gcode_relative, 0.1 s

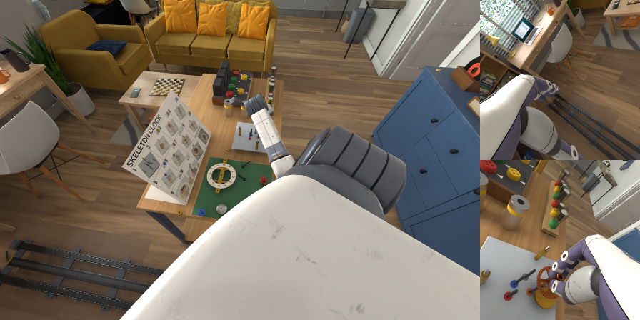R 432 -634 145, 2 -9 -100, 25 -96 9, 1, tips 15 38 124, 24 51 125, 6 56 126, -10 43 56, -22 41 51. L 539 151 523, 0 0 -100, -100 0 0, 96, tips 15 12 123, 21 -106 124, 4 -106 125, -13 -107 122, -28 -104 102. Base. Head -52 55. Camera 95 -57 767, 36 -45 -82, -78 -62 0

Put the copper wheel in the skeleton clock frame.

T1 G91 G1 X0.1 Y-0.1 Z-11.9 A0.0 B0.0 C0.0 S0.0
